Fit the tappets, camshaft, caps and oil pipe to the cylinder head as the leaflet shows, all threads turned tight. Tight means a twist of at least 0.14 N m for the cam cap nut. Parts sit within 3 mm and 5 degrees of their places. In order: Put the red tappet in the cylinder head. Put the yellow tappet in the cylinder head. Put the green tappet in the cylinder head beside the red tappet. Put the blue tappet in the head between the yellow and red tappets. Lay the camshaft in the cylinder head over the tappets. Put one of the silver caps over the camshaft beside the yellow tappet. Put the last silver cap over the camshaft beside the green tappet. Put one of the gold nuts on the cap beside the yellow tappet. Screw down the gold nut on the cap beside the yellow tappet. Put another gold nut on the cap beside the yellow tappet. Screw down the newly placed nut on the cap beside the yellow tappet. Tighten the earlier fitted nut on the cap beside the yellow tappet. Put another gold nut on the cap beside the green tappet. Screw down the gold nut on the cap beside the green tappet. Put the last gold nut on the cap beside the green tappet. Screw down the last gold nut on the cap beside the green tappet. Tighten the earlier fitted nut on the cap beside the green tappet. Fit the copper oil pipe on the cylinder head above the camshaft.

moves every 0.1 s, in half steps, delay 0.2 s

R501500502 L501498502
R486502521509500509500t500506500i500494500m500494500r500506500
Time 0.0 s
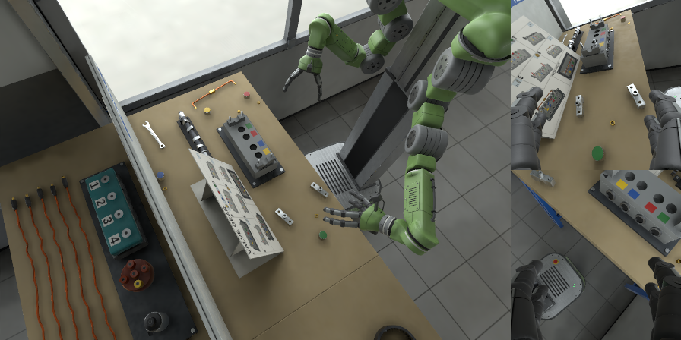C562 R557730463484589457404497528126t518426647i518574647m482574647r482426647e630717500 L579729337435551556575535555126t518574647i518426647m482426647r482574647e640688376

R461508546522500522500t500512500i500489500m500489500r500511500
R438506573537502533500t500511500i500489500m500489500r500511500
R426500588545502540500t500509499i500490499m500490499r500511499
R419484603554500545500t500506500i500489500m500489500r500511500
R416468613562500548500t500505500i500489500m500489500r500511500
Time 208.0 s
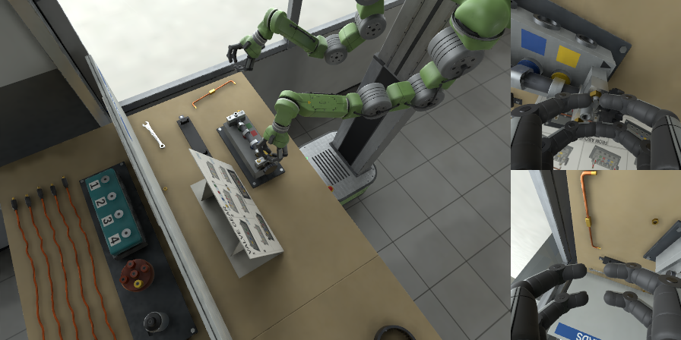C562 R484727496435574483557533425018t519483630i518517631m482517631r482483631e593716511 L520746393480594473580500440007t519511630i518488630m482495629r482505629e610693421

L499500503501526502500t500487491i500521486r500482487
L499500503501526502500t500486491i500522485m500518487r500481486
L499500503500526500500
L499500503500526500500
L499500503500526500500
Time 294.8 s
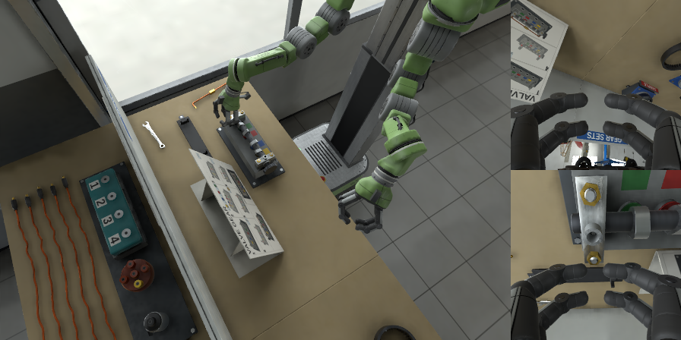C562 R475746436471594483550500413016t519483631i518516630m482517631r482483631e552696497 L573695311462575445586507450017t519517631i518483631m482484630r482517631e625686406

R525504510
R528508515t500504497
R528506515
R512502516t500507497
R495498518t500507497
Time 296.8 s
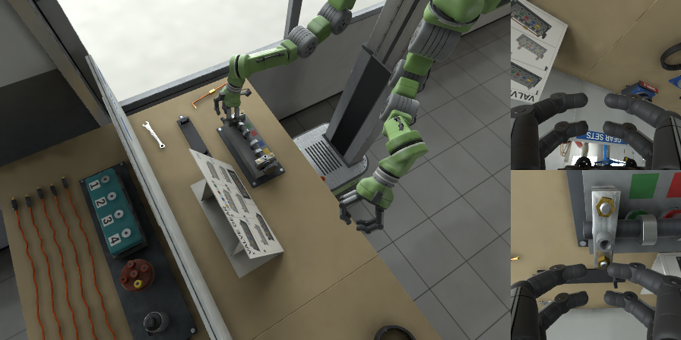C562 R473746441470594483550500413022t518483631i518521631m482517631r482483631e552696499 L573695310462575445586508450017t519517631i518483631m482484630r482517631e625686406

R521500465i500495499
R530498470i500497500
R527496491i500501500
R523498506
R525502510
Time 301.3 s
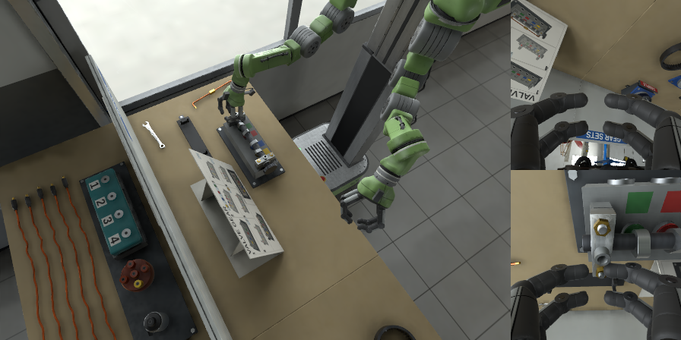C562 R478746442471594483550500413017t518485629i518518631m482517631r482483631e556698501 L574694311462574445586508450017t519517631i518483631m482484630r482517631e625686406

R476500505i500496499
R483502506i500495499
R496500493i500494499
R511498477i500496499
R513498478
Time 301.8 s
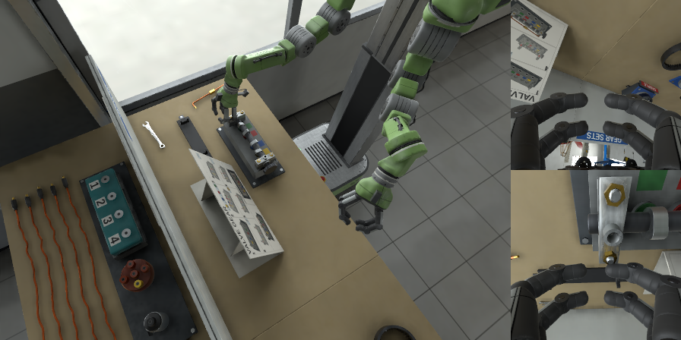C562 R472747441471594483550500413019t519483631i518518631m482517631r482483631e552696499 L573695311462575445586507450017t519517631i518483631m482484630r482517631e625686406

Ri500501500
hold
hold
R502496504500490500500t500501500r500501500
R506496504500478500500
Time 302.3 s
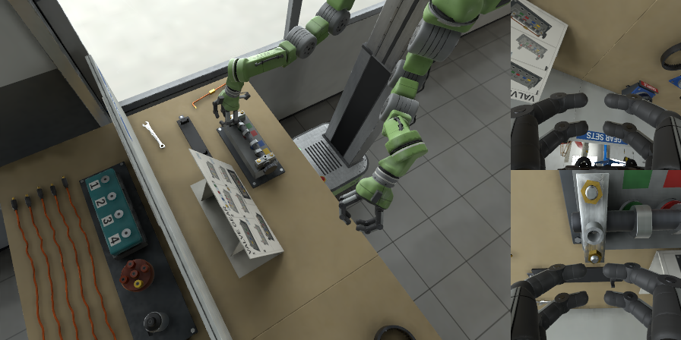C562 R473746437470594483550500413017t519483631i518516630m482517631r482483631e552695497 L573695311462575445586507450017t519517631i518483631m482484630r482517631e625686406

R508496503498472501500
R509498504498472501500
R508498503500470500500
R508498503500470500500
R508498503500470500500
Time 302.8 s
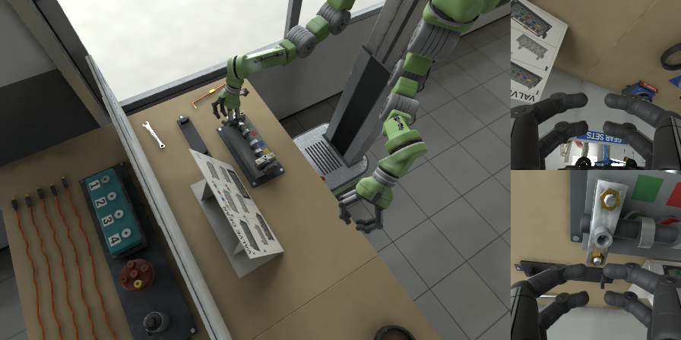C562 R475746438474594477566500425016t519484631i518516630m482517631r482484631e552696498 L573694311462575445586507450017t519517631i518483631m482484630r482517631e625686406

R508498503500470500500
R508498503500470500500
R508498503500470500500
R510498502500470500500
R510496502500470500500
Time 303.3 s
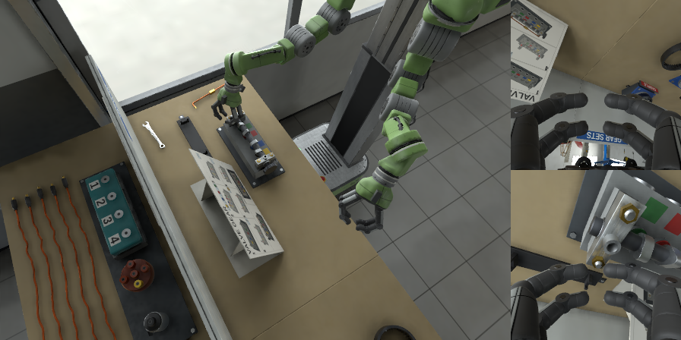C562 R477746437481594471584500446016t519484631i518516630m482517631r482484631e551697500 L573695311462575445586507450017t519517631i518483631m482484630r482517631e625686406

R508496503500472500500
R507496501500472500500
R507498501499474498500
R507500501499476498500
R504502503500486500500
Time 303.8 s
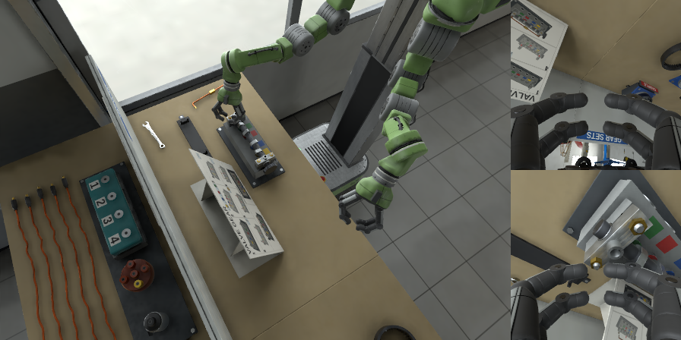C562 R479745437489594468595500469016t519484631i518516630m482517631r482484631e550696500 L573695311462575445586507450017t519517631i518483631m482484630r482517631e625686406

R502504504
hold
R504502503
hold
hold
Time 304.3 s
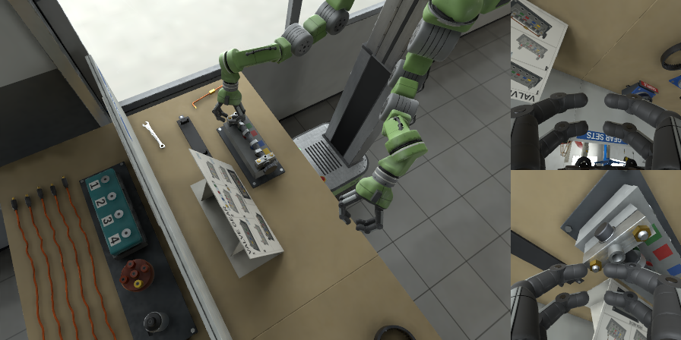C562 R480746437492594467597500477016t519484631i518516630m482517631r482484631e549696500 L573694311462575445586507450017t519517631i518483631m482484630r482517631e625686406

hold
Rt500505500i500495500m500495500r500505500
hold
Rm500495500r500505500
Rt500498500i500495500m500495500r500505500
Ri500501500m500495500r500505500
Rm500495500r500505500
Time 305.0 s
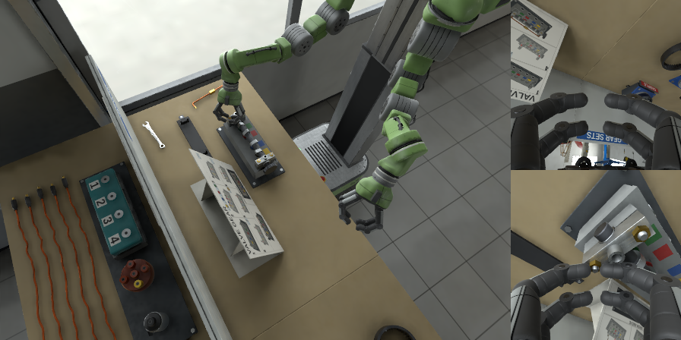C562 R480746437492594467597500477009t519488631i518512631m482512631r482489631e549696500 L573694311462575445586507450017t519517631i518483631m482484630r482517631e625686406

Ri500501500m500495500r500505500
Rt500503499i500496498m500497498r500503498
Rt500510495i500486493m500489492r500511492
Rt500506500i500499500m500497500r500502500
Rt500502499i500496498m500496498r500504498
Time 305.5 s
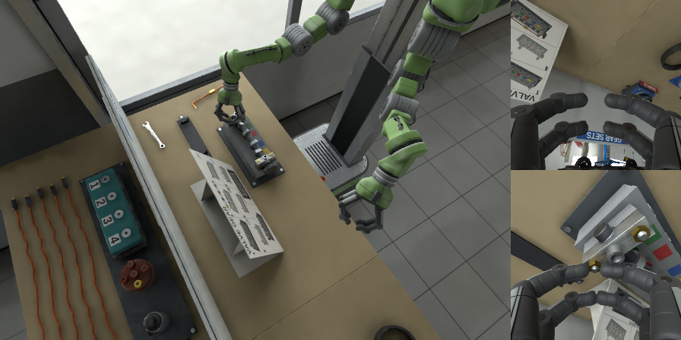C562 R480746437492594467597500477008t519488630i518511630m482506630r482494630e549696500 L573695311462575445586507450017t519517631i518483631m482484630r482517631e625686406

Rt500503498i500494496m500495497r500506497
Rt500502498i500494497m500495497r500505497
Rt500504498i500493497m500494497r500507497
Rm500493497
Rt500505498i500492496m500492496r500508496
hold
R499500503500506500500t500506497i500490495m500491495r500509495
R499500503500516500500t500507497i500489494m500490494r500510494
R497500504498524501500
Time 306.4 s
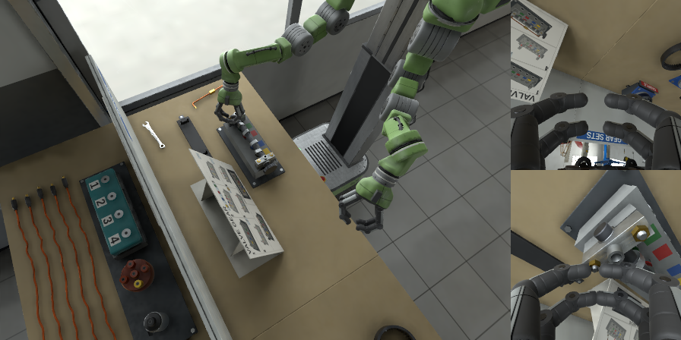C562 R480746437492594467597500476007t519488630i518512630m482506630r482495631e549696500 L573695311462575445586507450017t519517631i518483631m482484630r482517631e625686406

R497500504498526501500t500508496i500488493m500488493r500512493
R497500504500528500500t500508495i500487492r500512492
R497502504499528498500t500509495i500486492m500487492r500513492
R497502504499528498500t500510494i500485491m500486491r500514491
R498502505500528500500
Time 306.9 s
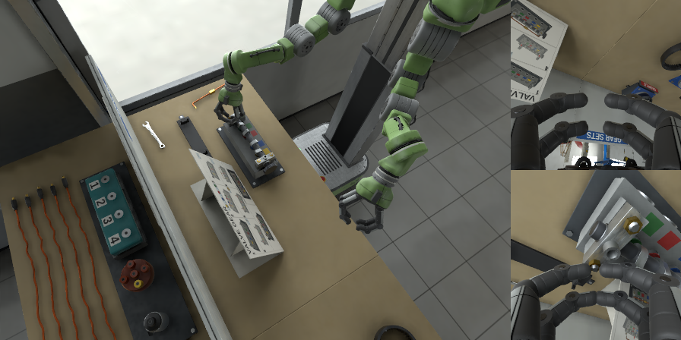C562 R479746437485594470590500457008t518488631i518512631m482506630r482495631e551697500 L573695311462575445586507450017t519517631i518483631m482484630r482517631e625686406

R498502505500528500500t500511493i500483490m500485490r500515490
R499502507500528500500t500512492i500482489m500484489r500516489
R499502507498528501500
R499502507498528501500t500513491i500481488m500483488r500518488
R499502507500528500500
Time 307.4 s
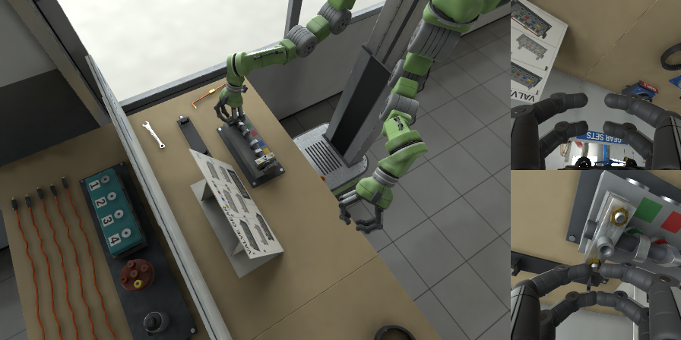C562 R478746438478594474577500437009t518487632i518512631m482506630r482495630e553697500 L573695311462575445586507450017t519517631i518483631m482484630r482517631e625686406

R499502507499528498500t501514490i500480487m500482487r500518487
R500502509499528498500
R502502508500528500500t501515489i500479486m500481486r500519486
R505502511502528499500t500516488i500479485m500480485r500520485
R507502510500528500500
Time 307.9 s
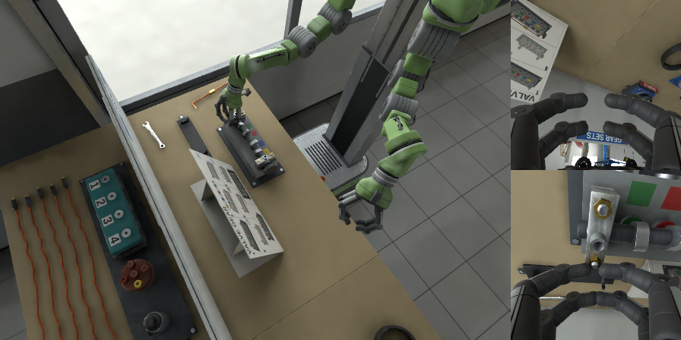C562 R476746438472594479560500420008t519488632i518511631m482506630r482495630e554697499 L573695310462575445586507450017t519517631i518483631m482484630r482517631e625686406

R507502510500522500500i500478484m500479484r500521483
R509502509499512498500
hold
hold
Rt500513491i500483489m500483489r500517488
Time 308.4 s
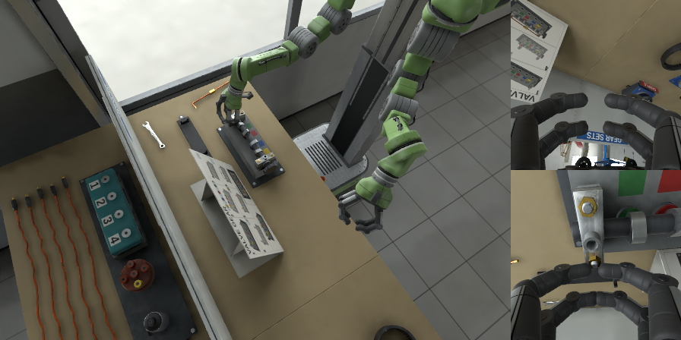C562 R475746439469594484545500411007t519488632i518511631m482505630r482495630e555696498 L573695311462575445586507450017t519517631i518483631m482484630r482517631e625686406

Rt500505497i500494497m500494497r500506497
Rt500499500i500501500m500500501r500500501
R510504506502500499500t500498500m500501500r500499500
Rt500497500i500502500m500501499r500499499
Rt500497500i500502500m500502499r500498499
Rt500495500i500506500m500507500r500493500
Rt500497499i500506500m500508500r500491500
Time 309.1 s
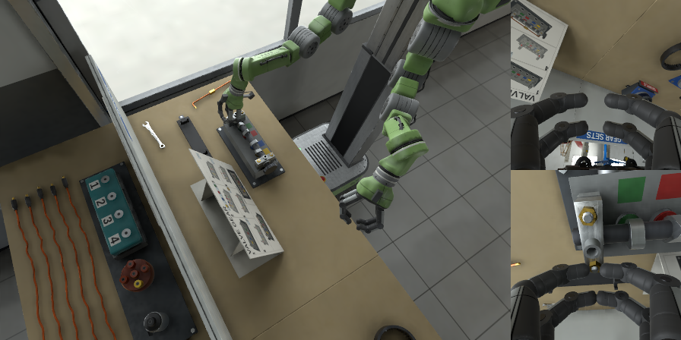C562 R477746440469594485545500410011t518486632i518513631m482508630r482493631e555696498 L573694311462574445586508450017t519517631i518483631m482484630r482517631e625686406

Rt500499499i500503500m500507500r500492500
hold
R502496504i500499500
Rt500501500
hold
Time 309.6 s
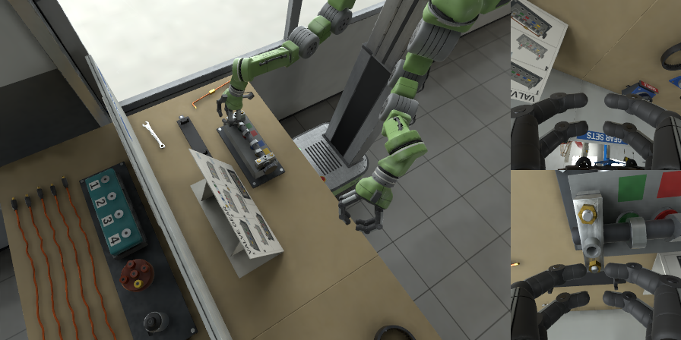C562 R476746439469594485545500410019t518483631i518517631m482516630r482484631e555696498 L573695311462575445586507450017t519517631i518483631m482484630r482517631e625686406

hold
R501496502
R501494502
R501492502
hold
hold
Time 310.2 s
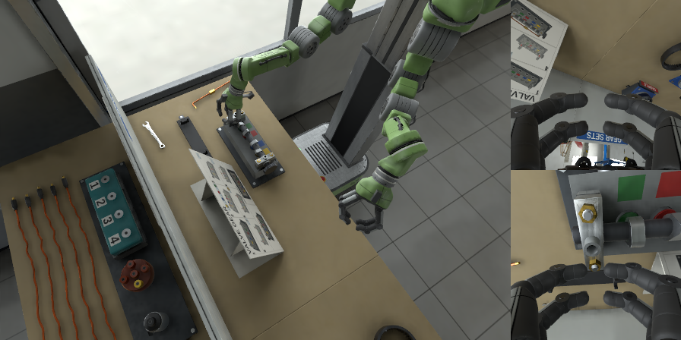C562 R476746439469594485545500410017t518484631i518517631m482516630r482484631e555696498 L573695311462575445586507450017t519517631i518483631m482484630r482517631e625686406

hold
R502500504500490500500
R504498503500480500500
R504498503500474500500
R504498500500474500500
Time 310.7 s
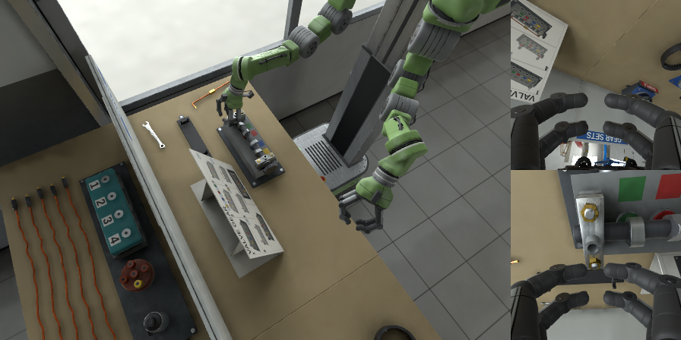C562 R477745439470594484549500413017t518484631i518517631m482516630r482484631e555696498 L573695311462575445586507450017t519517631i518483631m482484630r482517631e625686406

R504500500500472500500
R504498500498472501500
R503498501498472501500
R503498501500472500500
R504498500500472500500
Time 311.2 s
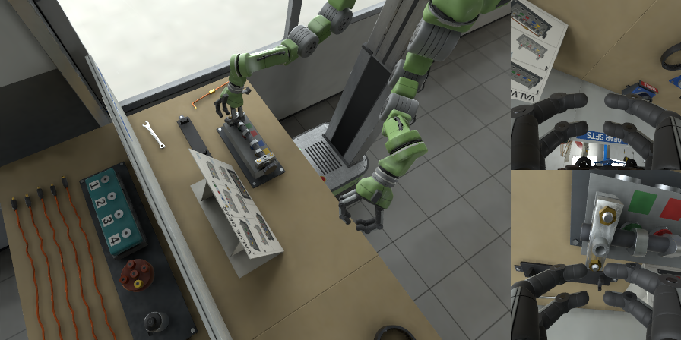C562 R478745439475594476568500427017t518484631i518517631m482516630r482484631e554697500 L573695311462575445586507450017t519517631i518483631m482484630r482517631e625686406

R504498500500472500500
R504498500500472500500
R503498501500472500500
R503500501499472498500
R504500500499472498500
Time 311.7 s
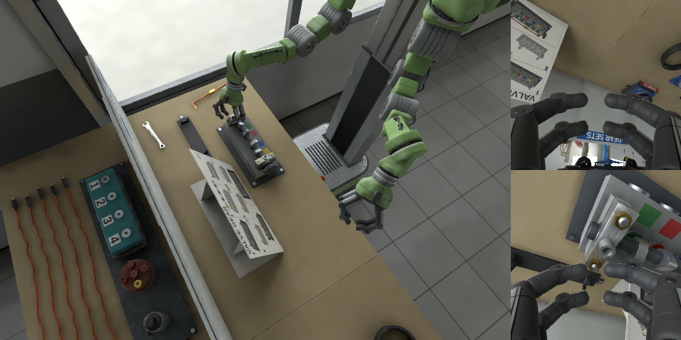C562 R479745438482594471586501449017t518484631i518517631m482516630r482484631e552697501 L573695311462575445586507450017t519517631i518483631m482484630r482517631e625686406

R504498500500472500500
R504498500500472500500
R503498501500474500500
R503498501498478501500
R504502503
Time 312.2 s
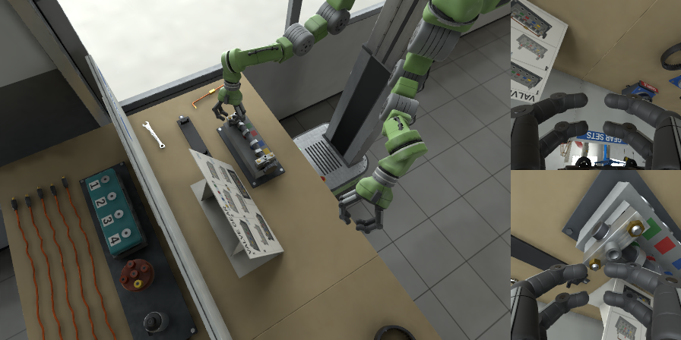C562 R479745437490594468595500469017t518484631i518517631m482516630r482484631e550696501 L573695311462575445586507450017t519517631i518483631m482484630r482517631e625686406

R504504503500496500500
hold
R501502502
hold
hold
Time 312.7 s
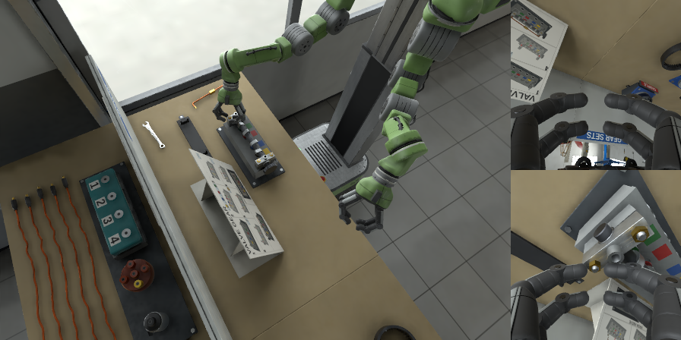C562 R480746437492594467597500477017t518484631i518517631m482516630r482484631e549696501 L573694311462575445586507450017t519517631i518483631m482484630r482517631e625686406

hold
Rt500505500i500495500m500495500r500505500
hold
Ri500495500r500505500
Rt500501500i500495500m500495500r500505500
Rt500498500i500499500m500495500r500505500
Rm500495500r500505500
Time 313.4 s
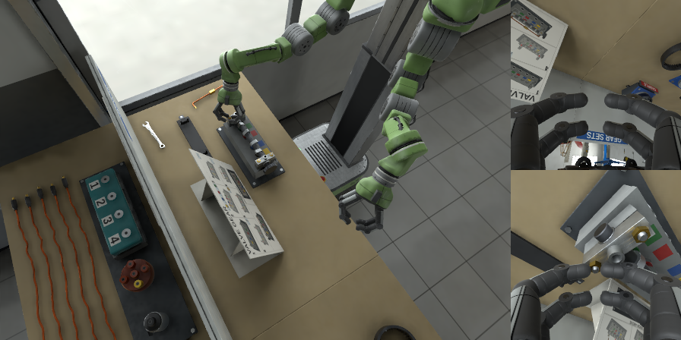C562 R480746437492594467597500477009t518488631i518513631m482512630r482488631e549696501 L573694311462575445586507450017t519517631i518483631m482484630r482517631e625686406

Ri500500499m500495500r500505500
Rt500504498i500494497m500497498r500504497
Rt500505498i500493497m500496497r500504497
Rt500505498i500492497m500496497r500504497
hold
hold
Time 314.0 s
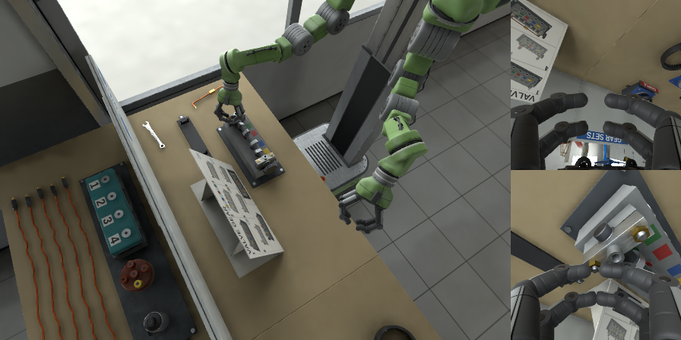C562 R480746437492594467597500477008t518488630i518511631m482506630r482494630e549696501 L573695311462575445586507450017t519517631i518483631m482484630r482517631e625686406

Rt500504498i500492496r500504497
Rt500505498m500495497r500505497
Ri500491495m500494497r500506497
Rt500506497i500490494m500493496r500507496
hold
R499500503500506500500t500507496i500488493m500492495r500508495
R499500503500514500500
R497500504498522501500i500486492m500490494r500510494
R497500504498524501500t500508495
R497500504500526500500t500509495i500485491m500489493r500511493
R497500504500526500500i500484490r500512492
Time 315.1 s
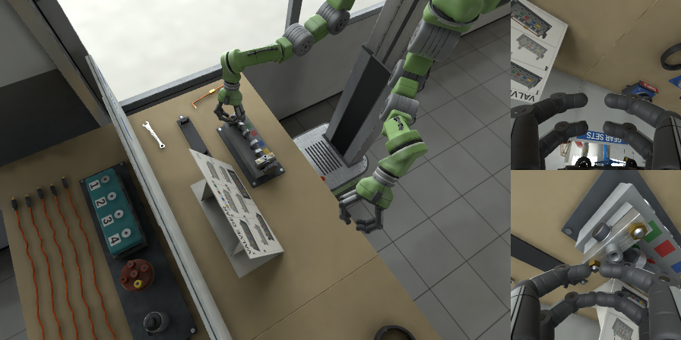C562 R479746437489594468595500468007t518488631i518511631m482506629r482494629e550696501 L573695311462575445586507450017t519517631i518483631m482484630r482517631e625686406

R498500505500526500500t500510494i500483490m500488492r500513492
R498502505500526500500t500511493i500482489m500487492
R498502505499526498500t500512492i500481488m500486491r500514491
R498502505497526499500
R498502505498520501500t501513491i500480487m500485490r500515489
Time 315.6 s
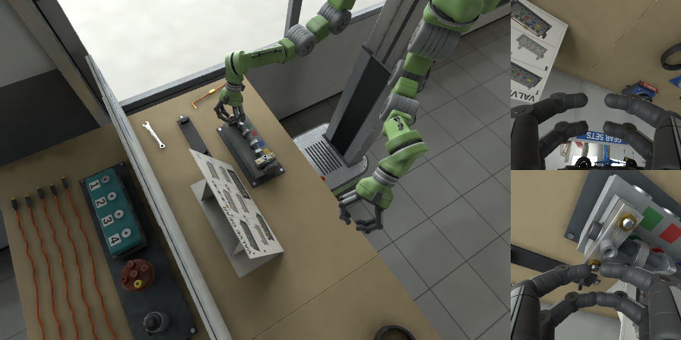C562 R478746437482594471585501448008t518487631i518512631m482506629r482494629e552697500 L573695311462575445586507450017t519517631i518483631m482484630r482517631e625686406

R500502504500510500500i500479486m500484489r500516489
Rt501514490m500483488r500517488
Rt500515489i500478485
Ri500477484m500483488r500518487
Rt500508495i500487493m500491494r500510494
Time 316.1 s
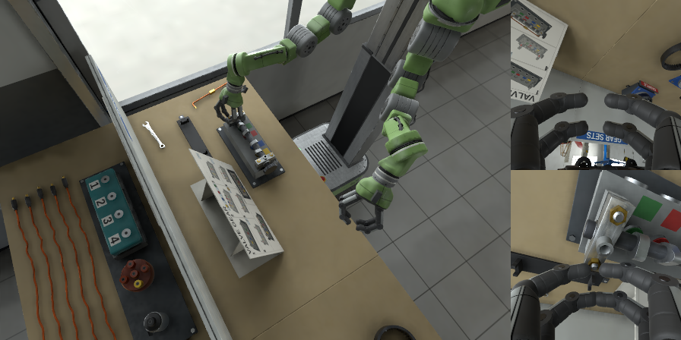C562 R478746438478594473578500437009t519487632i518512631m482505629r482495629e553697500 L573695311462575445586507450017t519517631i518483631m482484630r482517631e625686406

Rt501500500i500499500m500499500r500501500
Rt500499500i500501500m500501500r500499500
Rt500498500i500502500m500501500r500499500
Rt500497500i500503500m500502499r500498499
Rt500496500i500503500m500502499r500498499
